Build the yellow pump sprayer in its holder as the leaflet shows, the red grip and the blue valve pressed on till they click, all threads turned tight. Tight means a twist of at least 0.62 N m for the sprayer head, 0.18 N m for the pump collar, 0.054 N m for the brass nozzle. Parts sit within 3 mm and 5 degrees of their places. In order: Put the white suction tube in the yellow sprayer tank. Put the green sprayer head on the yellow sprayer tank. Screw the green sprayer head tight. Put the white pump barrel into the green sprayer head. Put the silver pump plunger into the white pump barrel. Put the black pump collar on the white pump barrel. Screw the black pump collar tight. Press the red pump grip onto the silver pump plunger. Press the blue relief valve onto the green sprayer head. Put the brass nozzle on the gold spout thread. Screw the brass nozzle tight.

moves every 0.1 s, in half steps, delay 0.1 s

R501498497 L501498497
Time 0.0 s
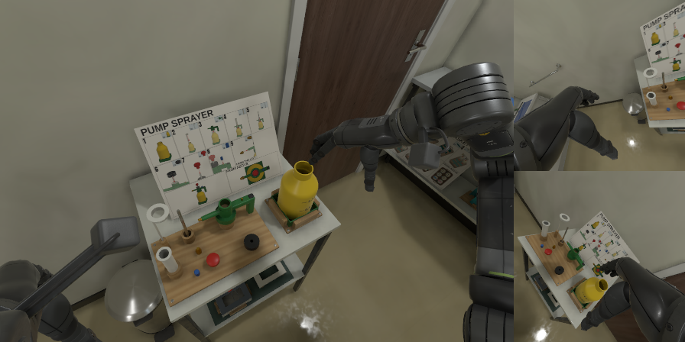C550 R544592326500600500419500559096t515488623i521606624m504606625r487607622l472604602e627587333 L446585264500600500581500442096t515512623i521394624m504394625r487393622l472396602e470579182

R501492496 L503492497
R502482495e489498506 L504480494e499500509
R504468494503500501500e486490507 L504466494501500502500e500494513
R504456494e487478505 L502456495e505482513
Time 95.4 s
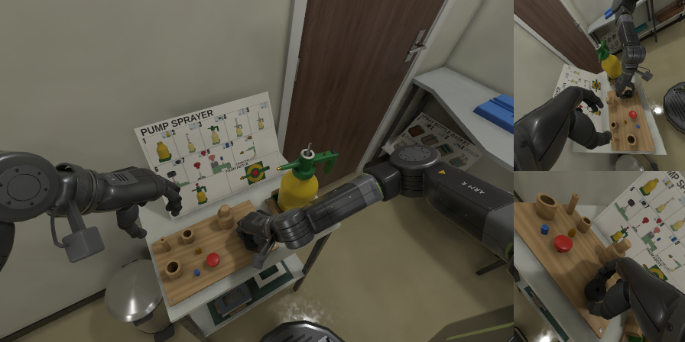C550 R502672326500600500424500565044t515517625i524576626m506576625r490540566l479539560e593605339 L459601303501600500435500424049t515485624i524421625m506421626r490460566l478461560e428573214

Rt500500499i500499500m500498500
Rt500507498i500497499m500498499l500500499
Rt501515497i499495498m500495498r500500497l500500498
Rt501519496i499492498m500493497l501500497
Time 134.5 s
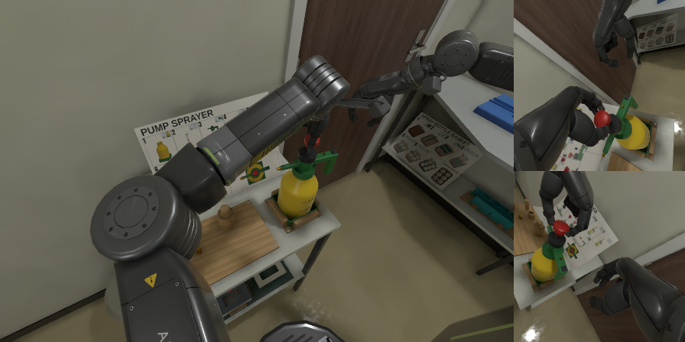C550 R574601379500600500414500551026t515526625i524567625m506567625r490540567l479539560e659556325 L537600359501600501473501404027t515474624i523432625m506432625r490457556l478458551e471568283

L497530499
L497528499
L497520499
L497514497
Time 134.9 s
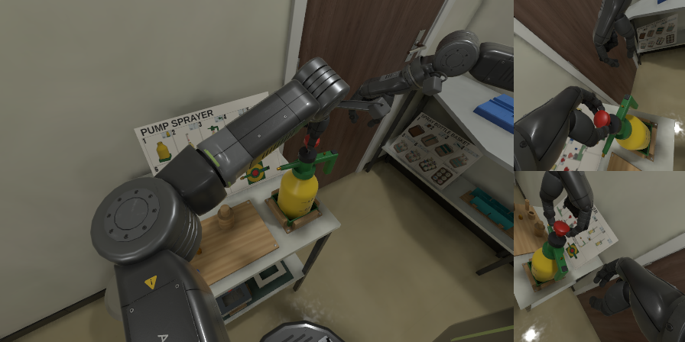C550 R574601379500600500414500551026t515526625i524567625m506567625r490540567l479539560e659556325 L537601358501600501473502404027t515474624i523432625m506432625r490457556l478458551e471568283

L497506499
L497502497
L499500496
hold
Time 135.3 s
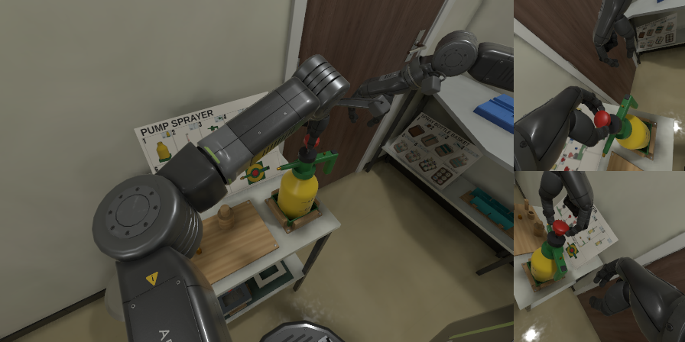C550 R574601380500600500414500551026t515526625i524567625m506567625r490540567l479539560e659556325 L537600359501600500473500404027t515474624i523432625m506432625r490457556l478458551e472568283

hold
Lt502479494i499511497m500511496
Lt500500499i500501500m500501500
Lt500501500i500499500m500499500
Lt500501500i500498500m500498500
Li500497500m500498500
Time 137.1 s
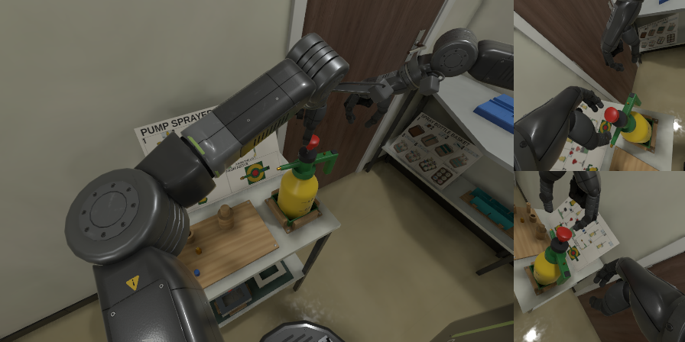C550 R569599375500600500414500551026t515526625i524567625m506567625r490540567l479539560e658553326 L531592355501600500475500403048t515485624i524422625m506421626r490459565l478460558e466563279

R416464428e457458516 L400506443500494500500l500501501
R416470428500504500500e448452515 L403504444500492500500
R414476429500506500500e438450516 L403506444498492501500e433508429
R413484430500506500500e428450518 L402506442498494501500e436506423
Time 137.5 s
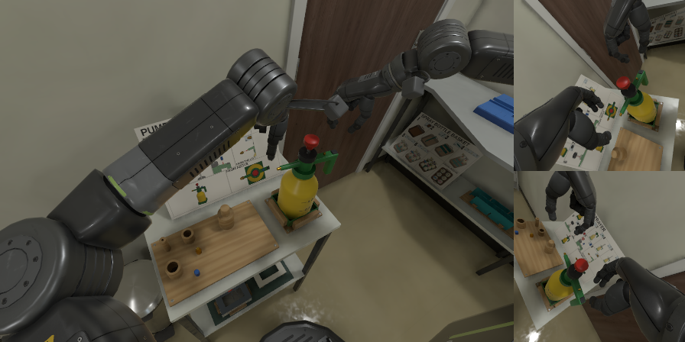C550 R550592359500600500415500552026t515526625i524567625m506567625r490540567l479539560e645542330 L508593342501600501481501402048t515485624i524422625m506421626r490459565l478461560e446567262

R409490433500508500500e421450516 L403504444498494501500
R408498434500512500500e407450513 L403506444500494500500
R404504435500514500500e397454510 L400506443500492500500
R404510435500514500500e391458504 L400510443500492500500
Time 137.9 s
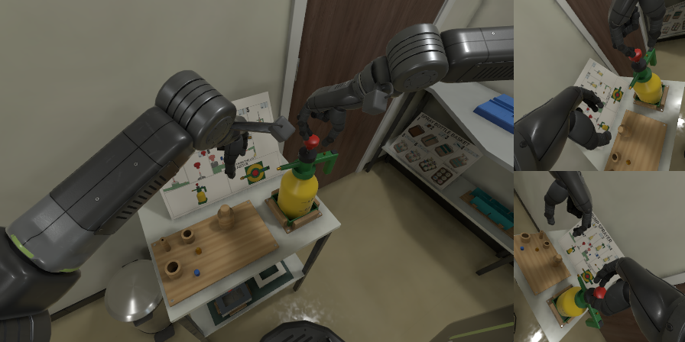C550 R533590348501600500418500557026t515526625i524567625m506567625r490540567l479539560e632534332 L490594332500600500484500401048t515485624i524422625m506421626r490459565l478461560e438568249

R407514438500514500500e389464498 L405514443498490501500
R410520439501514502500e385474493 L405518445499490503500
R413530442501514502500e386484491 L407522445499488503500
R417544443501512502500e383498488 L408528446500486500500
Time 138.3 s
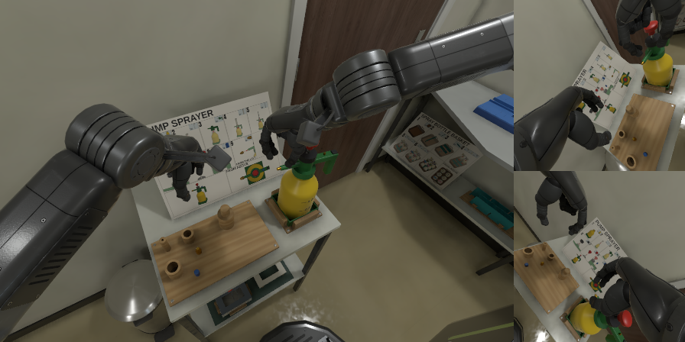C550 R511595333501600500425500566026t515526625i524567625m506567625r490540567l479539560e602526331 L466598319500600500492500400048t515485624i524422625m506421626r490459565l478461560e429572226

R423554447501512502500e386510486 L411530448500484500500
R429564451500512500500e390522485 L411536449500484500500
R435572456500512500500e395530481 L413542449498482501500
R437578455501510502500e396538478 L413544449498480501500
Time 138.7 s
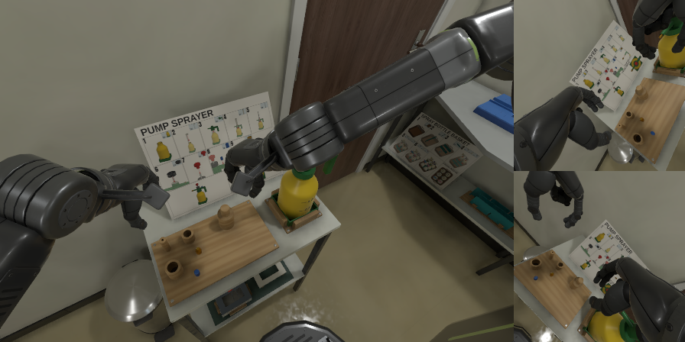C550 R494607322501600500431501572026t515526625i524567625m506567625r490540567l479539560e578530328 L447606308500600500504500400048t515485624i524422625m506421626r490459565l478461560e428575208

R440580458501510502500e405560486 L414544451500482500500
R441580460501510502500e416592499 L416542452501482502500
R440582458501510502500e422620503 L416544450501480502500
R440580458501510502500e428628495 L427538457500484500500
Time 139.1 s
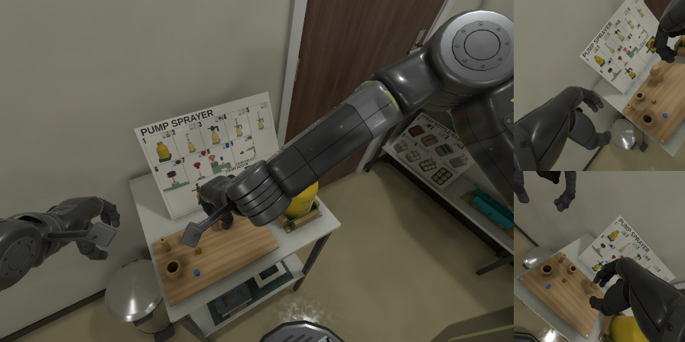C550 R481624313501600500436500577026t515526625i524567625m506567625r490540567l479539560e561547326 L428615297500600500517500402048t515485624i524422625m506421626r490459565l478461560e429576195

R440582458500510500500e432630482 L445528467500488500500
R448584464500508500500e445632473 L470516481500492500500
R459586470501508502500e464630473 L488504491
R473588480e479626472
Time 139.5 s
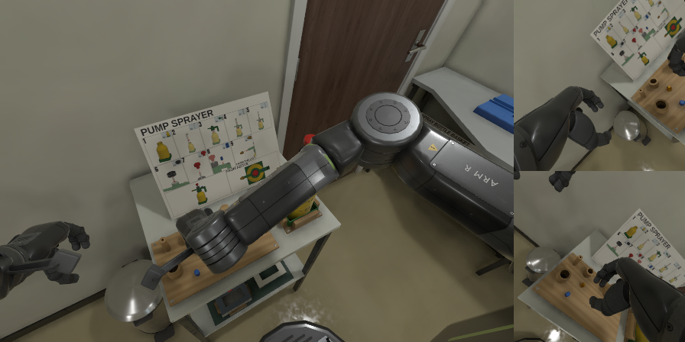C550 R468642305501600500442501581026t515526625i524567625m506567625r490540567l479539560e549575322 L417621291500600500525500403048t515485624i524422625m506421626r490459565l478461560e430576190

R488592490501502502500e495622474
R499584496e506606476
R502566499e510582479
R503540501e507550485
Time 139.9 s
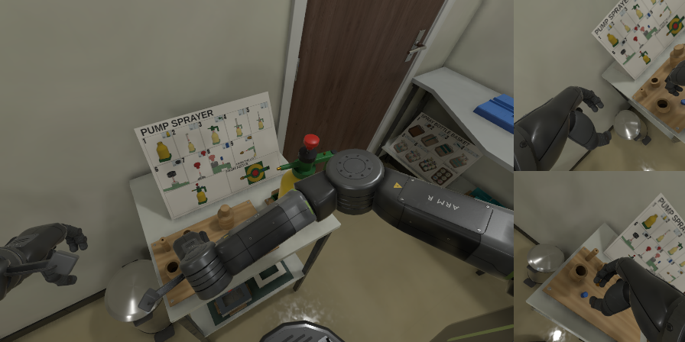C550 R465660303501600500443501582026t515526625i524567625m506567625r490540567l479539560e550596317 L418621291500600500525500403048t515485624i524422625m506421626r490459565l478461560e430576190

R503518501
hold
hold
hold
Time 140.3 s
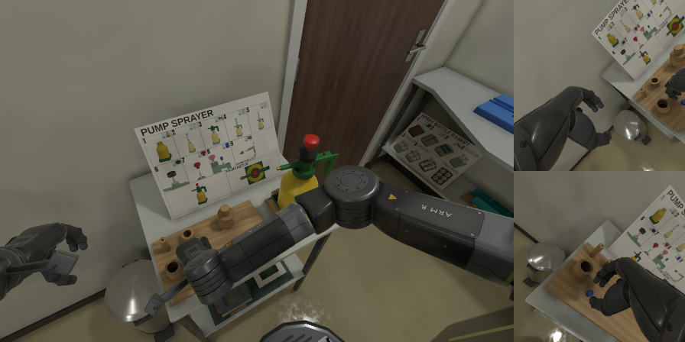C550 R465664303501600500443500582026t515526625i524567625m506567625r490540567l479539560e550599316 L417621291500600500525500403048t515485624i524422625m506421626r490459565l478461560e430576190

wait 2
R504496501 L505496502
hold
R504498501
R504498501
L504498499
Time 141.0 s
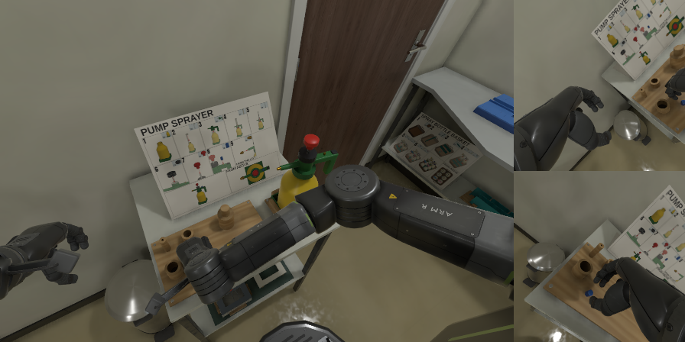C550 R466664303500600500443500582026t515526625i524567625m506567625r490540567l479539560e551599317 L418621292500600500525500403048t515485624i524422625m506421626r490459565l478461560e430576191

hold
R502504499 Lt500495500i500505500m500505500
R502518499e502528489 Lt500490500i500510500
R504530499e506544483 Lt500496500i500505500m500505500
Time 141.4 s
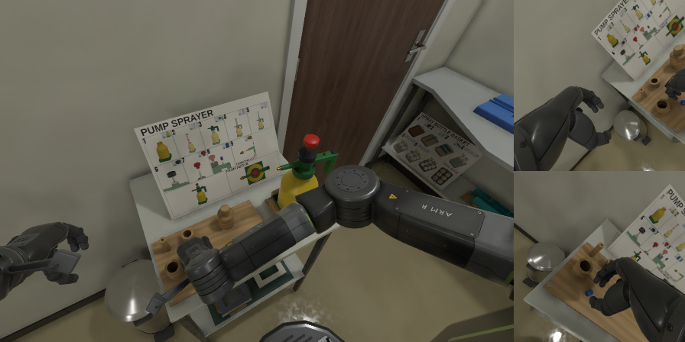C550 R466665304500600500443500582026t515526625i524567625m506567625r490540567l479539560e551599317 L418621292500600500525500403043t515482624i524425625m506424626r490459565l478461560e430576190

R504534501e510548481 Lt500497500i500505500m500506500
R503526501e506536483 Lt500497500
R504514499
Lt500498500i500502500m500502500
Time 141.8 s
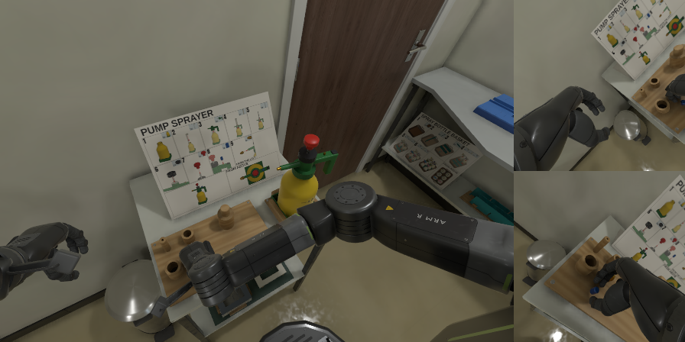C550 R466671304501600500443500582026t515526625i524567625m506567625r490540567l479539560e553608314 L418621292500600500525500403031t515477624i524431625m506431626r490459565l478461560e430576190

Lt501492498i499505499m500505498r500500499l501499498
Lt500499500i500499500m500500499r500500501l501500500
Rt500504500i500498500m500498500 Li500498500m500499500
Rt500506500i500496500m500495500
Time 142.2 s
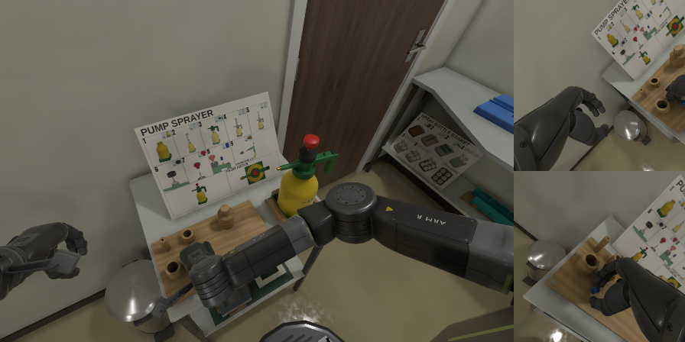C550 R466671303501600500443500582025t515527625i524567625m506567625r490540567l479539560e553608313 L418621292500600500525500403026t515473624i523432625m506432625r490459566l479461560e430576190

Rt500506500i500496500
Rt500505500i500495500m500495500
Rt500505500i500495500m500495500
Rt500505500i500495500m500495500
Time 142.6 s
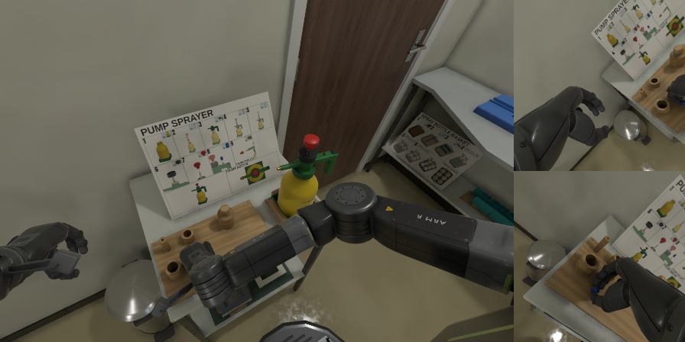C550 R466671303500600500443500582013t515534625i524562625m506561625r490540567l479539560e553608313 L418621292500600500525500403028t515474624i524432625m506432625r490459566l479461560e430576190

Rt500505500i500495500m500495500
Rt500501500i500499500m500499500
Rt500507498i499498499m500498499r500500499l500500499
Rt501512495i499496498m500496497r500500497l501500497
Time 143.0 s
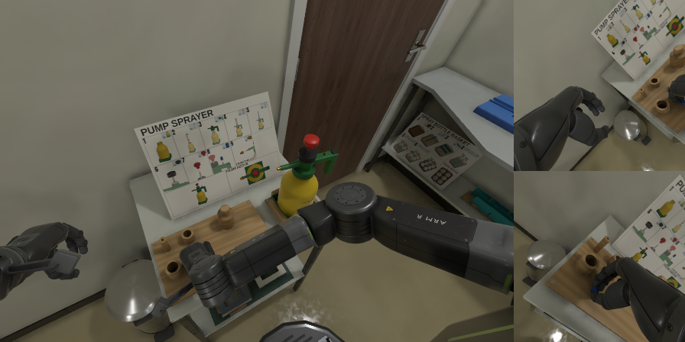C550 R466671303500600500443500582008t515535625i524559626m506558626r490540567l479539560e553608314 L418621292500600500525500403028t515474624i524432625m506432625r490459566l479461560e430576190

R502496499t501515494i499493497m499493496
R502478499r500500497l501501497e499504498
R502454499i498492498r500500497e503502501
R508426504m500494498r500500497l500500498
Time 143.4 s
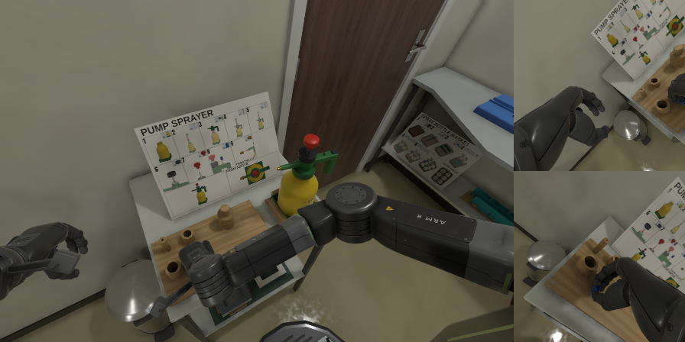C550 R466667303500600500443500582005t515538624i524559625m506557624r490540562l479540556e553609314 L418621292500600500525500403028t515474624i524432625m506432625r490459566l479461560e430576190

R511406507i498492497r500500497l500500498
R525398516500496500500e514448544
R540402528500492500500r500501497l500501498e529444555
R552408538500490500500e543450559
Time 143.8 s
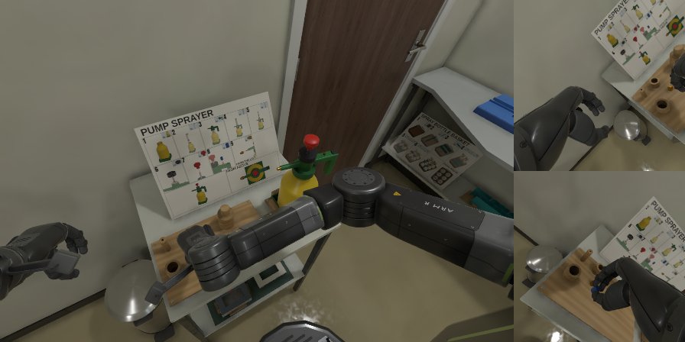C550 R470647307500600500441500581005t515538624i523559625m506557625r490540559l479540554e557600323 L418621292500600500525500403028t515474624i524432625m506432625r490459566l479461560e430576190

R558412541500490500500e548446557
R560414542499490498500r499501498l500501498e553446553
R559414540499490498500e555452546
R558414541500490500500e558458541
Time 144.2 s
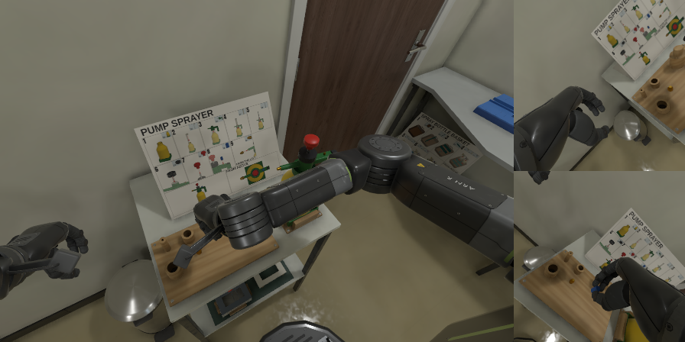C550 R482629316500600501435500576005t515538624i523559625m506557625r490541557l478542551e569589334 L418621292500600500525500403028t515474624i524432625m506432625r490459566l479461560e430576190

R558414541500490500500r500502499e558456536
R560412542499490498500e559456532
R560414542499490498500e562458529
R560414542498490501500e562458524
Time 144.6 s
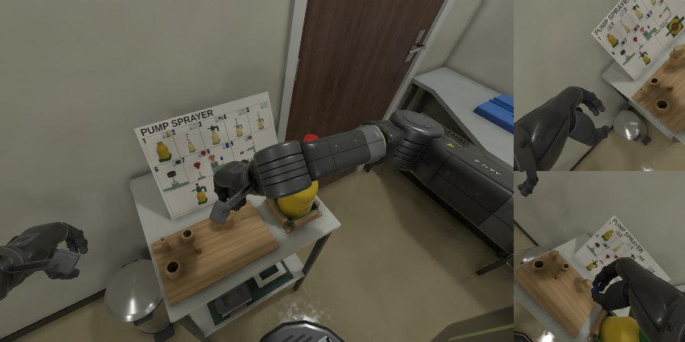C550 R494612324500600501430500571005t515538624i523559625m506557625r490543556l478542551e581580341 L418621292500600500525500403028t515474624i524432625m506432625r490459566l479461560e430576190

R563416543498492501500 L504496501
R570424545 L516490503501510502500
R577436546 L532482507501520502500
R586450549499506498500 L554472514500534500500
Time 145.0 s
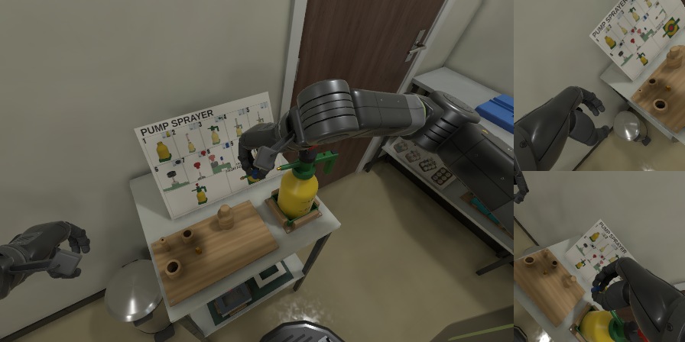C550 R506598333499600500427500569005t515538624i523559625m506557625r490543556l478542551e592575344 L420620292500600500521500402028t515474624i524432625m506432625r490459566l479461560e430576190

R593466549499512498500 L573462518500546500500
R597480550500518500500 L582458521500554500500
R599490549500522500500e588494496 L585458522500556500500
R599496549500524500500 L585458522500556500500
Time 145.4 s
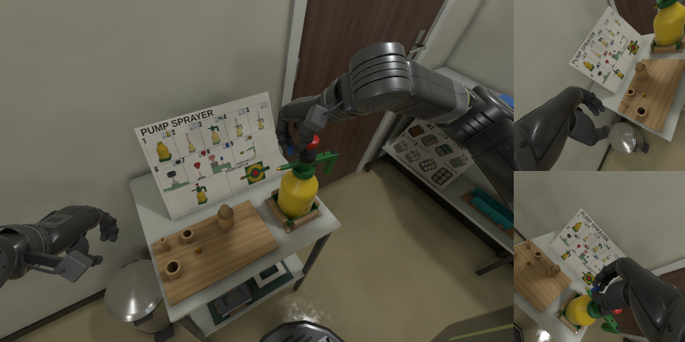C550 R527592345500600500436500577005t515538624i523559625m506557625r490543556l478542551e615573346 L436612297500600500483500402028t515474624i523432625m506432625r490459566l479461560e429576197

R599496549500524500500 L585456522500556500500
R597502550499524498500 L582458521500554500500
R593510549501524497500 L580460520500552500500
R569526543502518499500 L564468517499542498500
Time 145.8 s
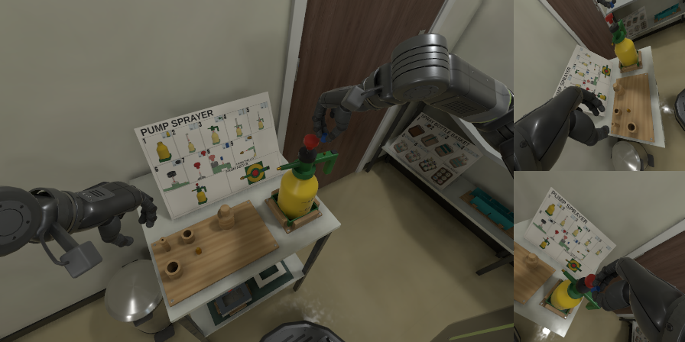C550 R545592354500600500448500586005t515538624i523559625m506557625r490543556l478542551e628573343 L451605301499600501450500413028t515474624i523432625m506432625r490459566l479461560e428576206

R540544534500512500500 L545478511499528498500e500492536
R512556526 L521488505500514500500
R494560519
R487554511502502499500
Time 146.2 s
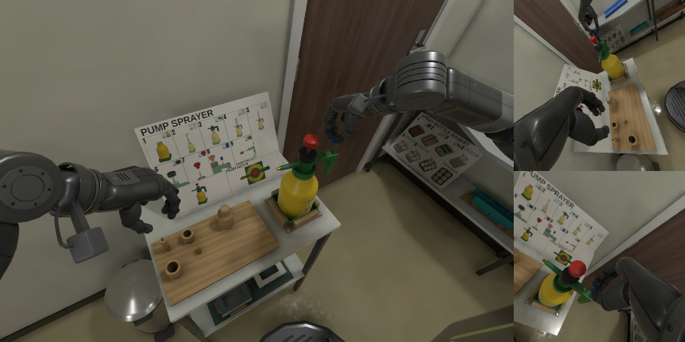C550 R552602361500600500455500589005t515538624i523559625m506557625r490543556l478542551e638577340 L459601303499600500435500424028t515474624i524432625m506432625r490459566l479461560e428575214

R488542509
R493524505 L501498497
hold
hold
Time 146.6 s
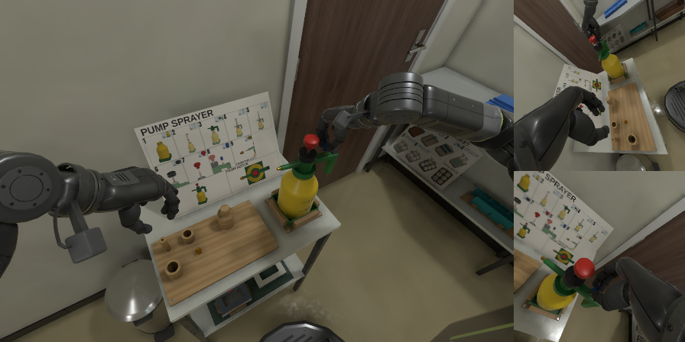C550 R549610363500600500456500590005t515538624i523559625m506557625r490543556l478542551e637582340 L459601303500600500435500424028t515474624i523432625m506432625r490459566l479461560e428575214

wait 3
R501498497 L501498497
L501498496
hold
Rt502512496i499491497 L501498497
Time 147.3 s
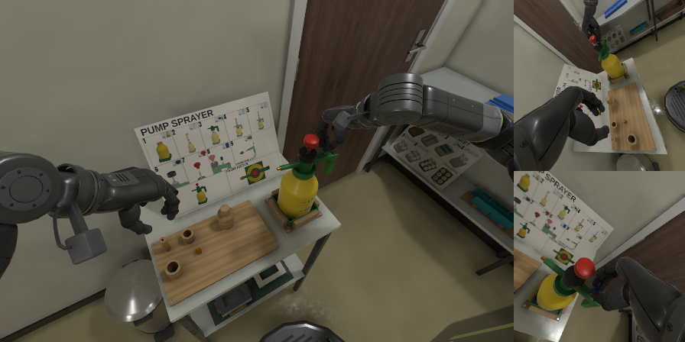C550 R549610363500600500456500590005t515538624i523559625m506557625r490543556l478542551e637582340 L459601303500600500435500424028t515474624i523432625m506432625r490459566l479461560e428575214

hold
hold
R503502497503500503500
R504506494508500504500
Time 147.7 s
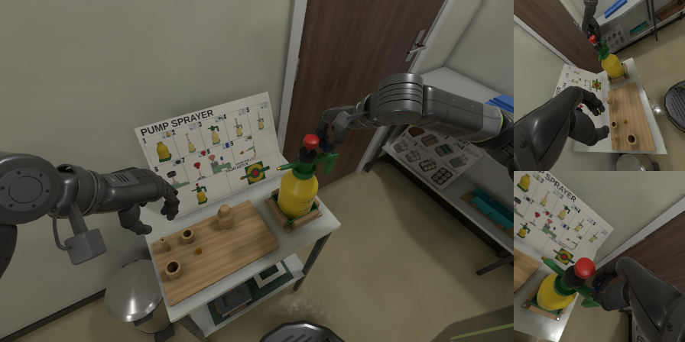C550 R549610363500600501456499590005t515538624i524558625m506557625r490543556l478542551e638582339 L459601303500600500435500424028t515474624i523432625m506432625r490459566l479461560e428575214

R504506492510500503500
R502504495508500504500
R503506497
R503508497
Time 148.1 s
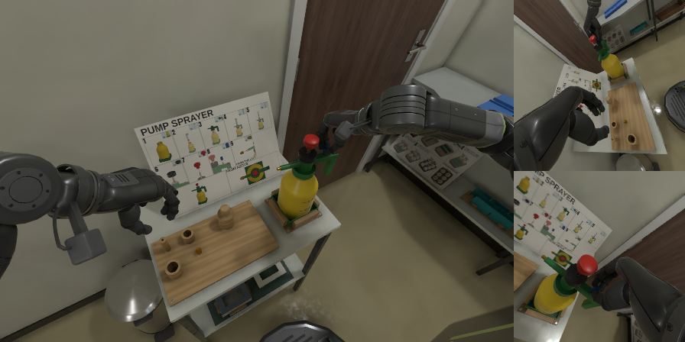C550 R550612362497600506456493589005t515538624i524558625m506557625r490543556l478542551e639583338 L459601303500600500435500424028t515474624i523432625m506432625r490459566l479461560e428575214

R501506497
R501506497
R501506497
hold
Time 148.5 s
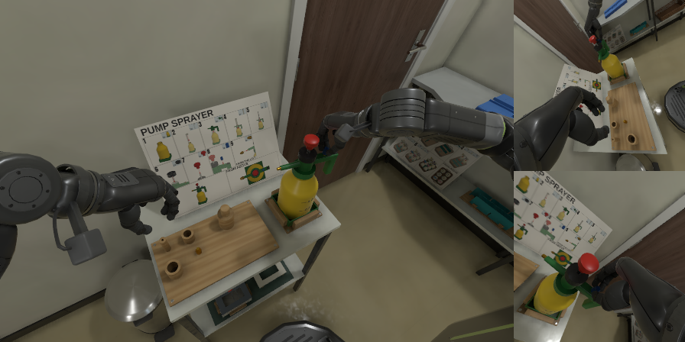C550 R550612363497600506456493589005t515538624i524558625m506557625r490543556l478542551e640583338 L459601303500600500435500424028t515474624i524432625m506432625r490459566l479461560e428575214

hold
Rt502517494i497489496m500492496
Rt502519493i497488496m500491496
R501512497
R501518497
